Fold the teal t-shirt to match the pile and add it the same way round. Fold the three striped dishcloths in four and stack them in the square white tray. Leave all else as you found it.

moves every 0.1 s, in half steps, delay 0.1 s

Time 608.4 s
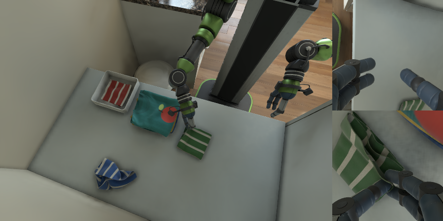C568 R519701309516588456469547583000t500496645i512505647m488504647e550630415 L604677318488591459474458413033t500525646i512476647m488475647e698612356

R503498510500514500500t500487501i500511500m500512500
R501498510500514500500t500491502i500507501m500508501
R501500510500514500500t500488500i500511500m500511500
R501500512500512500500t500497500i500503500m500503500
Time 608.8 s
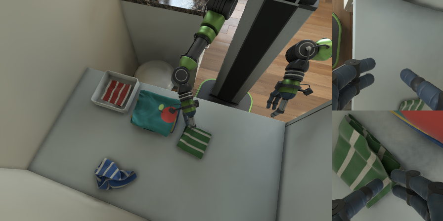C568 R519701311513588455475547585012t500485646i512514647m488514647e551629418 L604677318488591459475458413033t500525646i512476647m488475647e698612356

R501500516504510502500t500496500i500505500m500505500
R503498520510508503500t500497500i500504500
R503498524514506503500m500503500
R503496524516504503500m500502500
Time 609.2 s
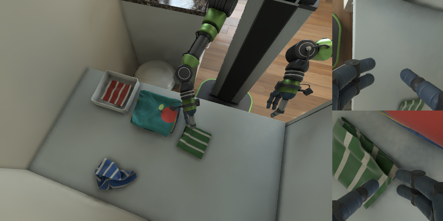C568 R519701313510590457479545587023t500479646i512519647m488519647e553629420 L604677318488591459475458413033t500525646i512476647m488475647e698612356

R501496524516504503500
R501494524518504505500t500496500i500504500m500504500
R501488516520500505500t500495500i500505500m500506500
R504478508524494507500t500496500i500504500m500504500
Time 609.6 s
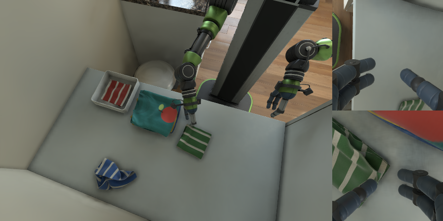C568 R520700317508593465481536591028t500476646i512522647m488522647e554628423 L604677318488591459475458413033t500525646i512476647m488475647e698612356

R506468498531488508500t500491500i500509500m500509500
R509460489535484510500
R511456477537482510500
R512458467535478510500t500498500
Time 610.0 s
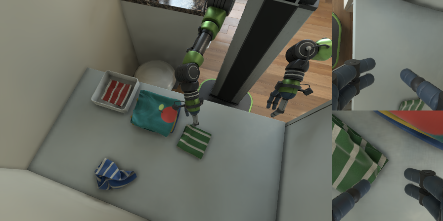C568 R521696317505598480473521594046t500468646i512531647m488531647e551629421 L604677318488591459475458413033t500525646i512476647m488475647e698612356

R512462457531478510500
R511468455527480510500
R508478465518486507500
R505486480
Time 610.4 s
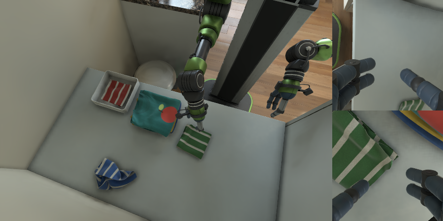C568 R522690311501600496462503593048t500467646i512532647m488532647e545630412 L604677318488591459474458413033t500525646i512476647m488475647e698612356

hold
hold
hold
hold
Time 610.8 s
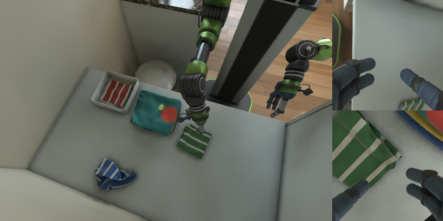C568 R523689309500600500460500592048t500467646i512532647m488532647e543631407 L604677318488591459474458413033t500525646i512476647m488475647e698612356

R496506498
R490512497498502500500
R482522495498504498500
R478530495496504498500
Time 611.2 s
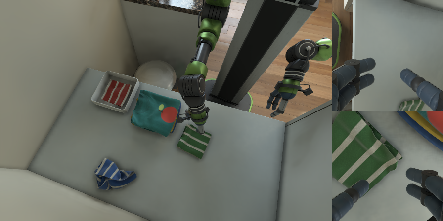C568 R522690309500600499461501592048t500467646i512532647m488532647e543631407 L604677318488591459475458413033t500525646i512476647m488475647e698612356

R478536495496506498500
R480538495496506498500
R482540497496506498500
R486540497496506498500
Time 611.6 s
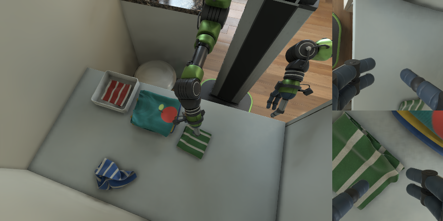C568 R519696307501600498463503593048t500467646i512532647m488532647e543631405 L604677318488591459474458413033t500525646i512476647m488475647e698612356

R490542501496506498500
R494540500
R498536500
R498530502
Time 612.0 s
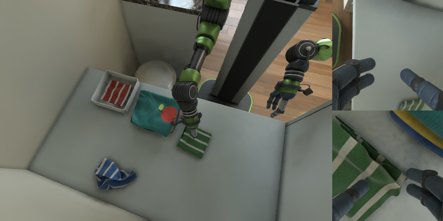C568 R517702307502600496466505594048t500467646i512532647m488532647e542631404 L604677318488591459474458413033t500525646i512476647m488475647e698612356

R500520502
R500510502t500501500
R502506500t500506499i500496500m500496500
R502506498498500500500t500513497i500490499m500490499
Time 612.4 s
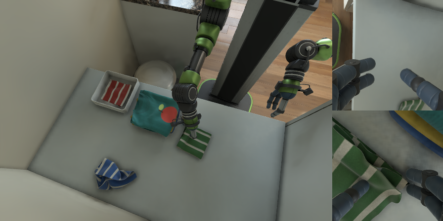C568 R517705307502600496466505594047t500467646i512532646m488532646e542631404 L604677318488591459475458413033t500525646i512476647m488475647e698612356

R502506496t500523493i500482496m500482496
R502506496t500528489i500476493m500475493
R502502494t500520492i500482495m500481495
R504500496498500498500t500508498i500491498m500490498
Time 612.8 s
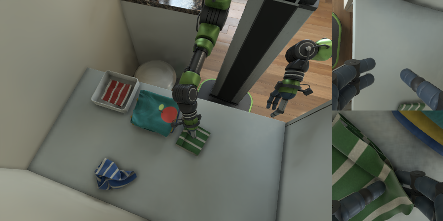C568 R517706306502600495466505594002t500493638i512512642m488512642e542631403 L604677318488591459474458413033t500525646i512476647m488475647e698612356

R504498496t500498502i500500501m500499501
Rt500490506i500506503m500506503
R502498496498500500500t500485507i500510504m500510504
R502500496496500500500t500485506i500510503m500510503
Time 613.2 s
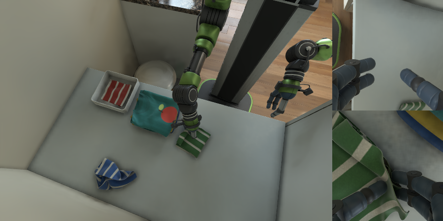C568 R518705305502600494466506594008t500488641i512514644m488514644e542631403 L604677318488591459475458413033t500525646i512476647m488475647e698612356

Rt500487504i500507502m500508502
Rt500490503i500505502m500507502
R500504502i500505502m500506502
Rt500495501m500506502
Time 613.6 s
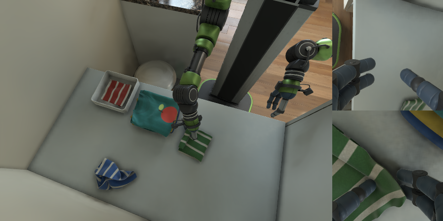C568 R518705304502600493466508594028t500475646i512520646m488520646e542631403 L604677318488591459475458413033t500525646i512476647m488475647e698612356

Rt500497500
Rt500499500i500504501m500506501
hold
Rt500501499i500505501
Rt500502499
R500506504t500505498i500499500m500499500
R500506502t500515495i500490497m500491497
R502506500t500525490i500482494m500482494
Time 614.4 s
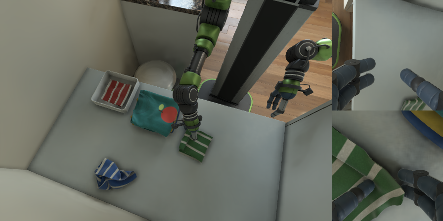C568 R518705304502600493466508594030t500475645i512522646m488522646e542631403 L604677318488591459475458413033t500525646i512476647m488475647e698612356

R502504496498500498500t500527487i500478491m500479492
R502500496496500498500t500520490i500483493m500483493
R502500496t500513495i500487496m500487496
R502500498496500498500t500513494i500487495m500486495
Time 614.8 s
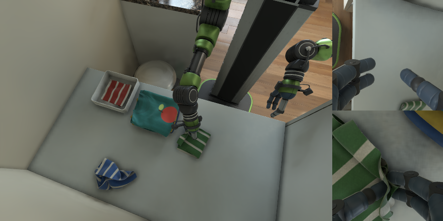C568 R518705304503600492466508594000t500494638i512508642m488510642e542631403 L604677318488591459474458413033t500525646i512476647m488475647e698612356

R502500496496500498500t500514494m500485495
R502500496494500498500t500516492i500485494m500484494
R502502496494500498500m500484493
R502504496492500496500t500517491i500484493
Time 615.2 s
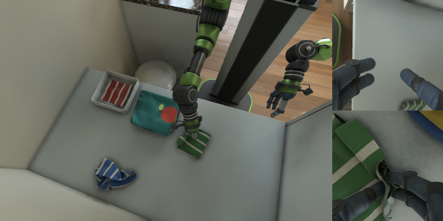C568 R519705303503599490466511594000t500494640i512507643m488509644e542631403 L604677318488591459475458413033t500525646i512476647m488475647e698612356

R502504496490500497500m500483493
R502504496490500497500m500483492
hold
Rt500518490i500484492
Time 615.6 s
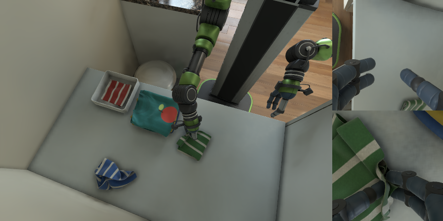C568 R519705302505599485467516593000t500494640i512507644m488509644e542631403 L604677318488591459475458413033t500525646i512476647m488475647e698612356

hold
hold
hold
R502494500502500502500
R502484500506500502500
